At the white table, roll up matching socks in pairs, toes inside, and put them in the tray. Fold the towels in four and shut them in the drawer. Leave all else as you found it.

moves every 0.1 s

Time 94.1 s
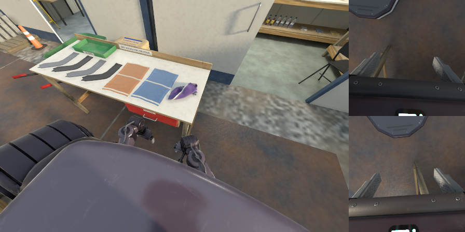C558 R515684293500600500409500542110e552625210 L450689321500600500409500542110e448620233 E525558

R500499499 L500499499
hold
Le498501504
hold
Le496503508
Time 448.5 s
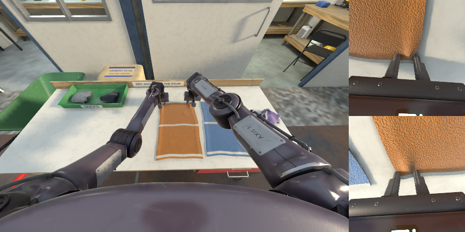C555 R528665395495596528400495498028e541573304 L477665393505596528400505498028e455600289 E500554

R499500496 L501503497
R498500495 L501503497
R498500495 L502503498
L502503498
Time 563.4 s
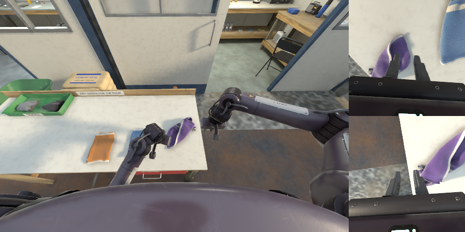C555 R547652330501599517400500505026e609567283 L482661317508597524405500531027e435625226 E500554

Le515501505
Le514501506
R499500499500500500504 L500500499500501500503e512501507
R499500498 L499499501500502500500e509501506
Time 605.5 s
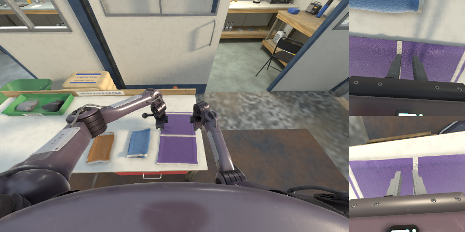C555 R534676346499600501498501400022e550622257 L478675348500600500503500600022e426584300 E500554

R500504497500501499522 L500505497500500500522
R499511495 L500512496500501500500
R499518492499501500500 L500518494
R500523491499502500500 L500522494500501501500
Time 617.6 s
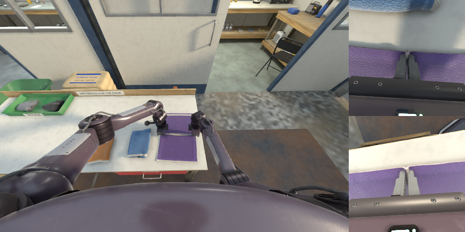C555 R533693343500600499494499400005e553622257 L477693345500600500505500600004e431590297 E500554

R500484499501499500500 L500484499
R500480499 L500479498
R500478498 L499478499500499500500
R500476500501500500500 L500476501
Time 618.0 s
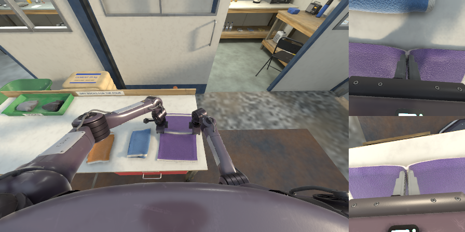C555 R533685343500600500495500400005e552623255 L477685345500600500505500600004e427588298 E500554

R500474503 L500474502500500500500
R500471505502500500500 L500471505501500500500
R500468507503500500500 L501467507503500500500
R501466508503500500500 L501465508503500500500e496479509
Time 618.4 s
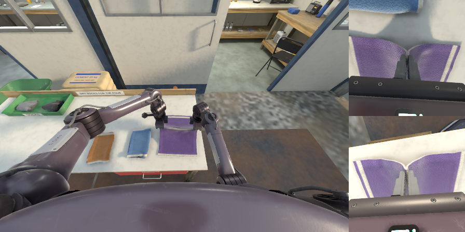C555 R533672345500600503495503400005e550623255 L478672348500600503504497600004e424583299 E500554

R501463509503500500500 L500464509503500500500e497471512
R500463510503500500500 L500463510503500500500e497469511
R501464510504500499500 L501464510503500500500e498469509
R501464510504500499500 L501464510504500500500e498466508
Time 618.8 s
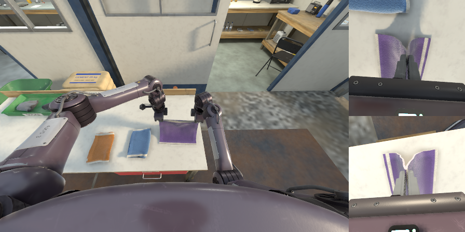C555 R533656350501600508495508400005e547621258 L478656353500600507504493600004e421570304 E500554

R500464510504500500500 L501464509504500500500e500467507
R500467508503500500500 L501466508503500500500e501469505
R501470507503500500500 L500471507503500500500e502471504
R500479505 L500479505e504478503
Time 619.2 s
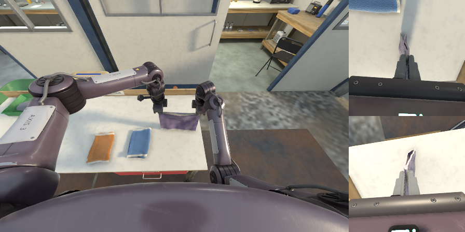C555 R534642354501599513495513401005e545619263 L478642357500599512504488599004e420556306 E500554

R500486503501500500500 L500487503e505486503
L501494501501500500500
hold
L500498499
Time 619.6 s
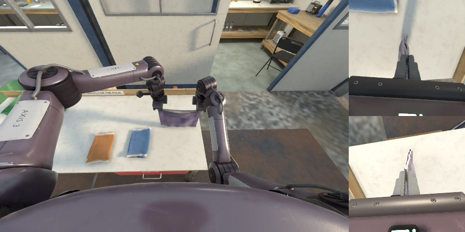C555 R534638355501599514495514401005e544618265 L478638358500599513504487599004e421551306 E500554

hold
hold
R500499499
hold
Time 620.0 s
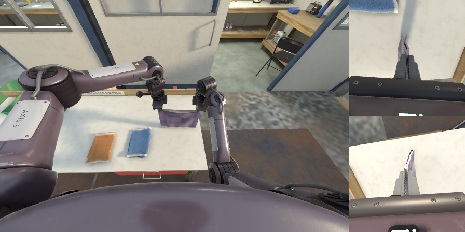C555 R534638355501599514495514401005e544618265 L478638358500599513504487599004e421551306 E500554

L501500499
hold
hold
L500499498
hold
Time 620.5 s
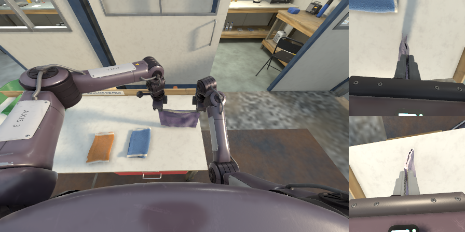C555 R533638355501599514495514401005e544618265 L478638358500599513504487599004e421551306 E500554

hold
hold
hold
hold
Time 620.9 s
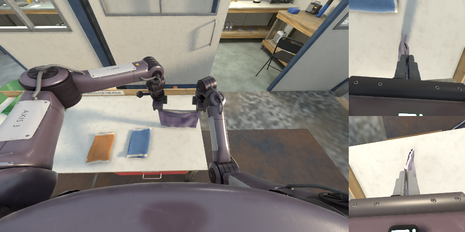C555 R533638355501599514495514401005e544618265 L478638358500599513504487599004e421551306 E500554

hold
hold
hold
hold
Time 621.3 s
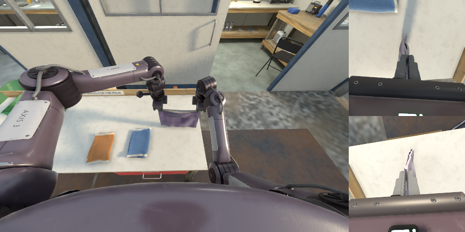C555 R533638355501599514495514401005e544618265 L478638358500599513504487599004e421551306 E500554

hold
hold
hold
hold
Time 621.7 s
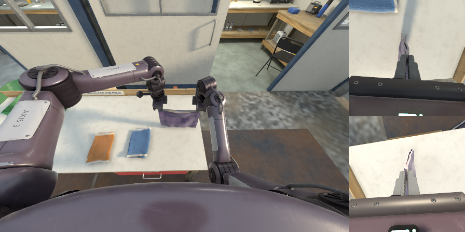C555 R533638355501599514495514401005e544618265 L478638358500599513504487599004e421551306 E500554

hold
hold
R501501497501500500500 L500501497501501500500
R500503494502500500500 L500503494502501500500
R500507491503500500500 L499506490503500500500
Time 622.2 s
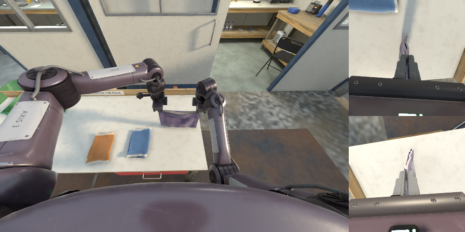C555 R533639353501599515495515401005e544619263 L478640356500599515505485599004e420552306 E500554

R500509488503500500500 L499509487504500500500
R500512485504500500500 L499511485505500499500
R500513483505500500500 L499512483505500499500
R500514482505500500500 L499513481505501499500
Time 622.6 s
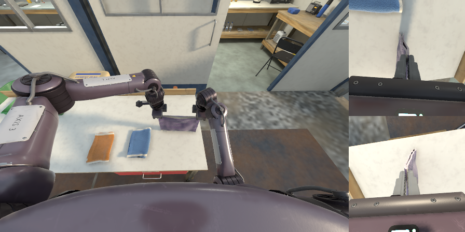C555 R533645347501598522495522402005e547623254 L478645350501598521505479598004e415555304 E500554

R500514481505500500500 L499514480505501500500
R500515479505500500500 L500515479505500500500
R500515478505500500500 L500515478505500500500
R499516478505499500500 L499515478506500500500
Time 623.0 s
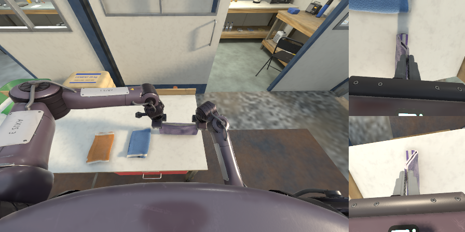C555 R533652339501596529495529404005e554626242 L477652341502596528505472596004e410559302 E500554

R499517478505500500500 L499516477506500500500
R499518477505500500500 L499517477506500500500
R500519477505500500500 L499519477505500500500
R500520477505500500500 L499520476505500499500e497511495
